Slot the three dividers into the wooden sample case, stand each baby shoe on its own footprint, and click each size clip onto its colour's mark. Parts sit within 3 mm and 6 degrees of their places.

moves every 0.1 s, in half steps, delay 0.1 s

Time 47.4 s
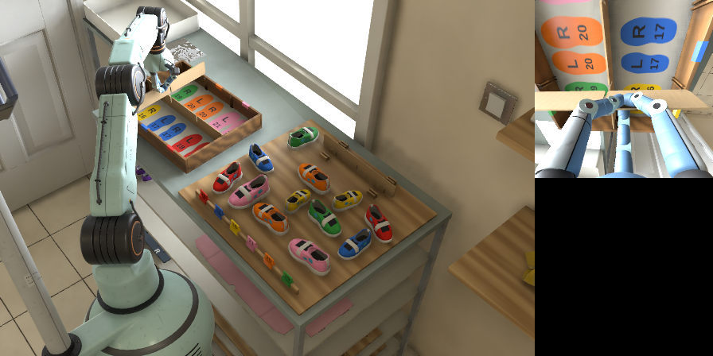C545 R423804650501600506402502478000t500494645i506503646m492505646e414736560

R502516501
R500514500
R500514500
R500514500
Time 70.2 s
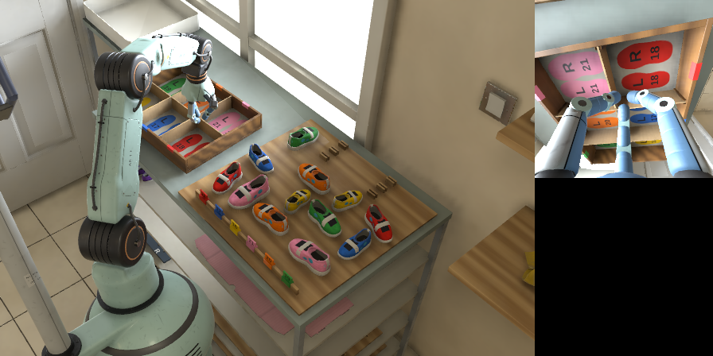C545 R455806617499600506400499493012t500486647i512507647m488507647e423712539

R591500418497524501500
R591500418498526499500
R591500418498526499500
R591500418496524500500
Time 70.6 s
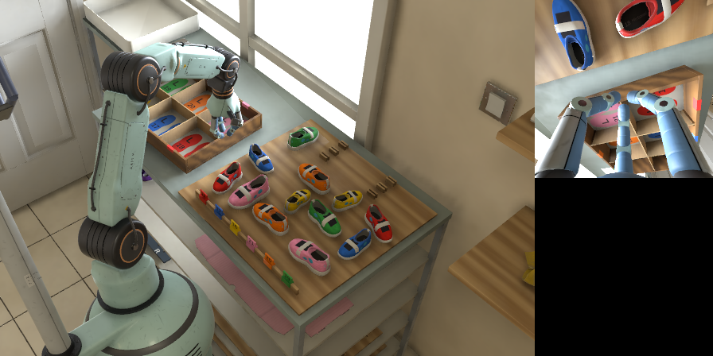C545 R476806597499600506401498515012t500486647i512507647m488507647e429708532

R590500419496524500500
R592500420496526500500
R593500418498526499500
R591500418498524499500
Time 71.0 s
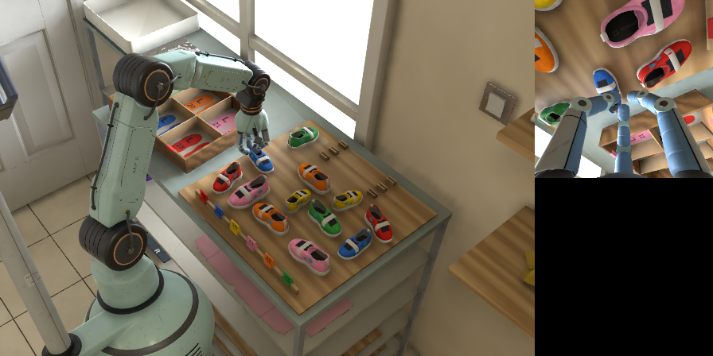C545 R497806579499600504406498533012t500486647i512507647m488507647e436706526

R589500419496524498500
R591500418496524498500
R593500418498524499500
R592500420498526499500
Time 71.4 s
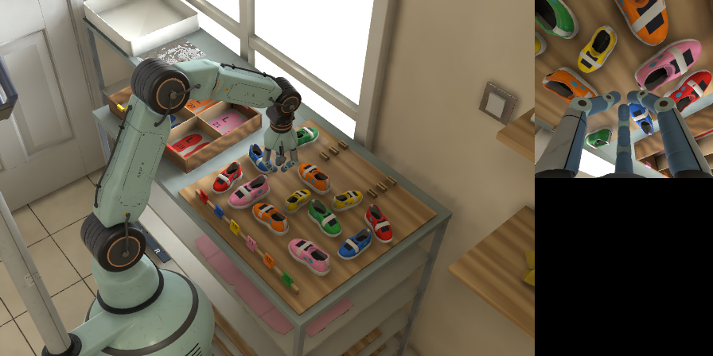C545 R516806561500600503413498550012t500486647i512507647m488507647e446707521

R591502418496526500500
R590502419496524500500
R592500420498524499500
R590500419499524497500
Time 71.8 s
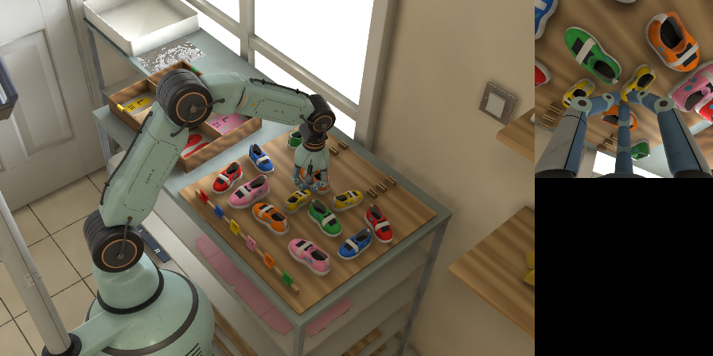C545 R536806542499600501424498565012t500486647i512507647m488507647e459710516

R591500418498526499500
R589500421498524499500
R579502429496520498500
R564502442496518498500
